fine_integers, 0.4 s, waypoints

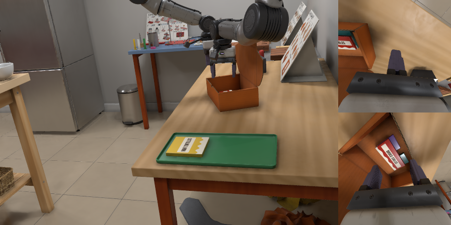R -23 46 122, -1 1 -100, -80 60 1, 69. L 36 269 121, -1 -2 -100, 41 91 -2, 0. Base. Camera -660 -1096 469, 30 89 -35, 92 -36 -12
-2295,4552,12163,14031,-28104,-245,6878,3606,26880,12142,-6563,-30649,362,0,0,0,0

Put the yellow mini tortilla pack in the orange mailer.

-5888,2930,12383,4627,-31207,-607,6878,5215,27242,12232,-8353,-30132,634,0,-9,-20,0
